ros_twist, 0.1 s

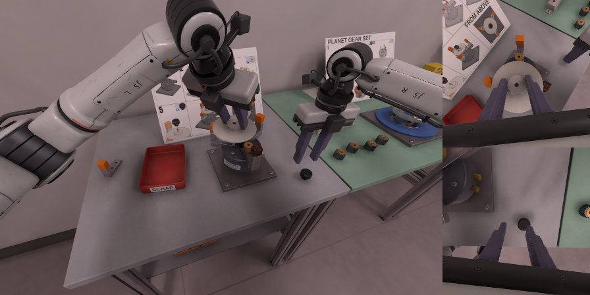R 518 -251 93, 1 0 -100, 17 -99 0, 41. L 536 -44 208, 44 -26 -86, -51 -86 0, 39. Head -1 43. Camera 153 -2 475, 73 -1 -68, -2 -100 0

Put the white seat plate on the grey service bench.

right_twist: {linear: {x: 0.020, y: 0.136, z: 0.133}, angular: {x: 0.02, y: 0.07, z: -1.70}}
right_gripper: {position: 0.041}
left_twist: {linear: {x: -0.181, y: 0.146, z: -0.126}, angular: {x: -0.01, y: 0.05, z: 0.11}}
left_gripper: {position: 0.000}
head: {pan: 0.00, tilt: 0.00}
